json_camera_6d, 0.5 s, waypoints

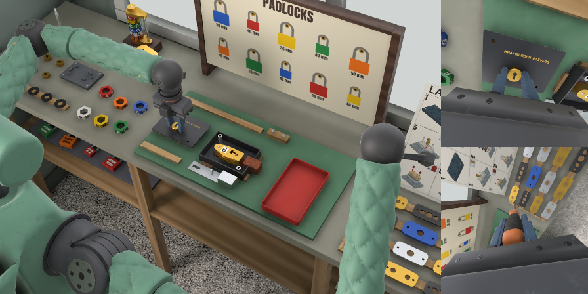R 375 58 1335, 29 29 91, 8 94 -32, 29. L -134 -66 1790, 6 64 77, 84 38 -38, 29. Camera 1361, -6 -64 -76
{"right": {"position": [0.375, 0.058, 1.335], "rotation": [0.953, -0.163, -0.254, 0.075, 0.943, -0.324], "gripper": 0.029}, "left": {"position": [-0.134, -0.066, 1.790], "rotation": [0.536, -0.667, 0.518, 0.842, 0.380, -0.383], "gripper": 0.029}}

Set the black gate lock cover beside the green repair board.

{"right": {"position": [0.375, 0.057, 1.335], "rotation": [0.953, -0.163, -0.254, 0.075, 0.943, -0.323], "gripper": 0.001}, "left": {"position": [-0.134, -0.064, 1.792], "rotation": [0.536, -0.667, 0.518, 0.842, 0.381, -0.383], "gripper": 0.043}}
